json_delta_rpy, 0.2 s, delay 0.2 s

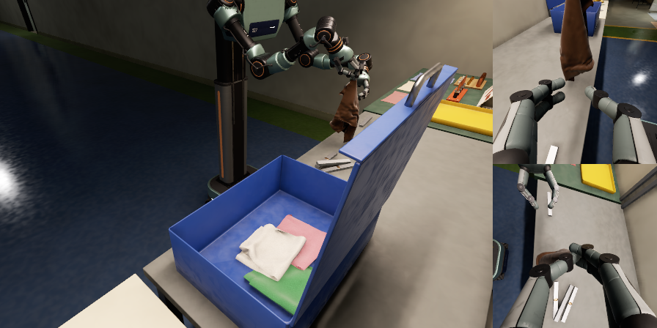R 645 -66 1139, 33 58 -74, 92 0 40, 0, tips 0 0 145, 12 0 146, -12 7 145. L 599 122 999, 26 -85 -46, -96 -26 -6, 29, tips 0 24 145, 12 -23 147, -12 -23 146. Base. Camera 1109 -1222 1458, -56 63 -54, 74 67 0

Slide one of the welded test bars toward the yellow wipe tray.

{"right": {"position": {"x": -5.4, "y": -2.8, "z": 18.6}, "rotation": {"roll": 1.0, "pitch": -0.7, "yaw": 0.8}}, "left": {"position": {"x": -4.9, "y": -13.6, "z": 4.9}, "rotation": {"roll": -3.6, "pitch": 0.4, "yaw": 0.8}, "grip": 0.24}}
